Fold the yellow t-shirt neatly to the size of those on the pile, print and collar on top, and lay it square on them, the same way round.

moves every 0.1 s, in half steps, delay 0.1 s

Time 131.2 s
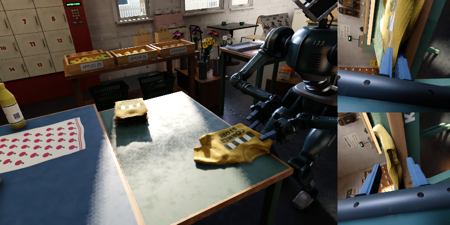C528 R590652486422526443523597511050e602631586 L592651453407526474524597511007e705621426

R500496500500504502497
R500494498497504504500
R500490498497506508500
R500488498498508510500
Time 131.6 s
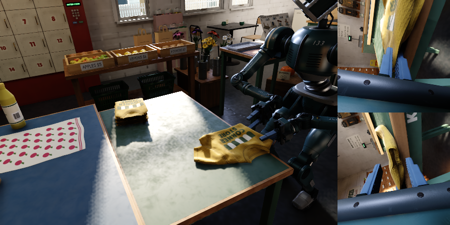C528 R590651486420524445522597510047e602631584 L592651453407526474524597511007e705621426

R499486496498510510496
R496486497496510510500
R496488497496510510500
R494490497496510511500
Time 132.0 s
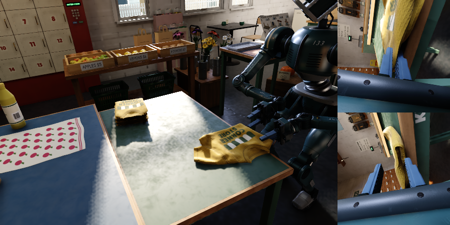C528 R589648485415516450515599507043e604632581 L592651453407526474524597511007e705621426

R494492497496510511497
R494494497499508508500
R495496495499506506500
R493498495
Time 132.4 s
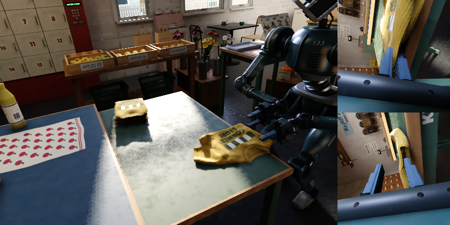C528 R588646484411508456507600504040e606633577 L592651453407526474524597511007e705621426

R491500494
R487500494
R487500492
R485500491
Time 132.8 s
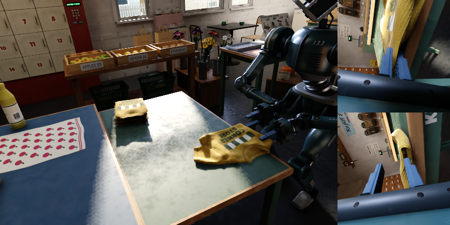C528 R586646483410507457506600503040e606633576 L592651453407526474524597511007e705621426

R483500491
R481500493
R481500493
R483500493
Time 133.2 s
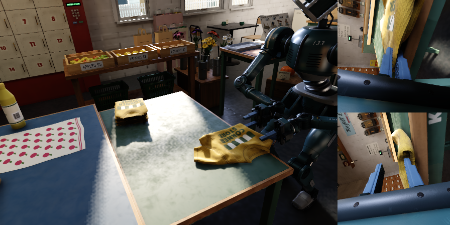C528 R582646481410507457506600503040e605632575 L592651453407526474524597511007e705621426

R485500493
R489500496
R492500497
hold
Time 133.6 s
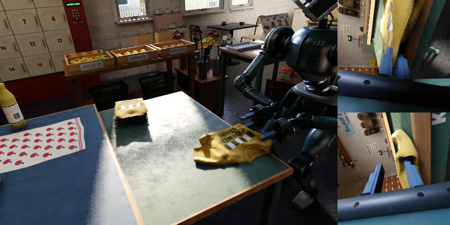C528 R579646480410507457506600503040e605631574 L592651453407526474524597511007e705621426

hold
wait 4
L502502500500500500510
R500498500 L502502500500500500518
L502504500
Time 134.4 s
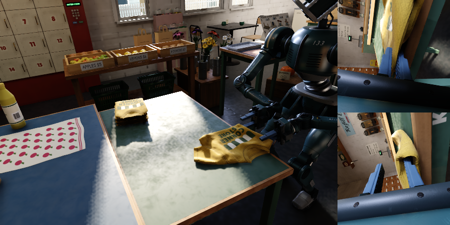C528 R579646480410507457506600503040e605631574 L593651453407526474524597511014e705621426

R498496498500500500503 L502504500500500500519
R498496498500500500503e495492495
R500496498 L500502502500500500516
R500496498 L502502502
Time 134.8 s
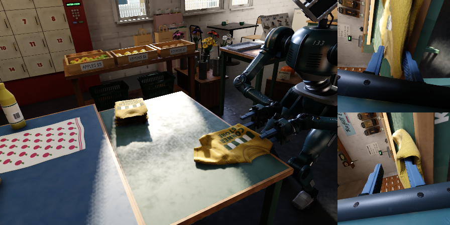C528 R578645479410507457506600503043e604630574 L593652453407526474524597511041e705621426

R500496498 L504502503
R501496496 L506502503
R500496498 L511502506
R500496498 L521500510
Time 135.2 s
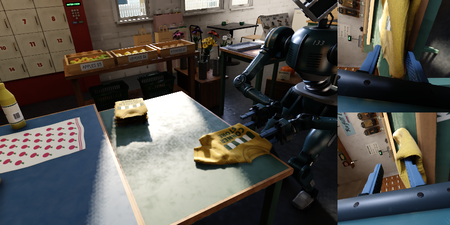C528 R579644479410507457506600503043e604630573 L594652453407526474523597511050e705621426

R500496498 L526500513
R500496498 L530500513
R498496498 L531500509
L530500505
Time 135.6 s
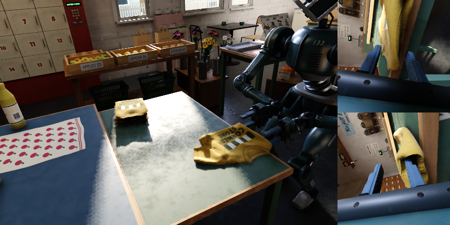C528 R579643478410507457506600503043e604629573 L600652456407526474524597511050e709621426

R500498498 L524500500
R503498496 L522500492
R503498494 L521498485500498502500
R504500490 L520500479497496504500
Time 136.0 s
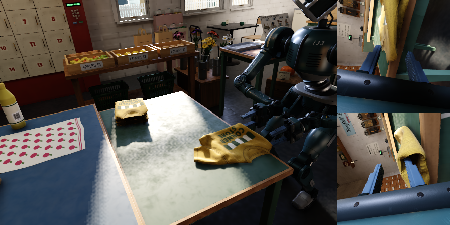C528 R579643478410507457506600503043e604629572 L605652455407525474523597511050e714619425

R506500487 L521502473497496504503e516482491
R509500483 L524500468497496504500
R509500483 L526500466497496504500
R510500479 L527500464497496504500
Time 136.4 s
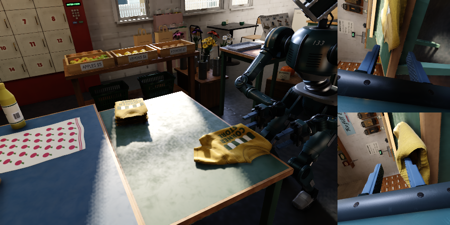C528 R580643475410507457506600503043e605630570 L610652450407523471521597510053e718615423

R510500477 L527502462495496503500
R512500478 L527502462495496503500
R512500478 L527502464497494504503
R512500478 L525500464497494504500
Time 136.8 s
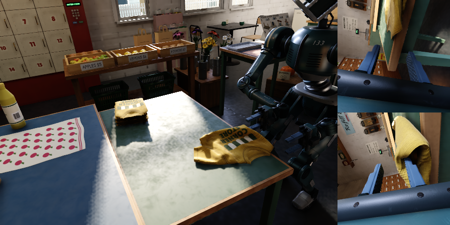C528 R583643470410507457506600503043e608630565 L616652441408519467518598508053e724610422

R510500477 L523502463497496504504
R510500477 L521500463498494502500
R512500478 L521502463500494502506
R512500478500500500503 L519502463500494502500
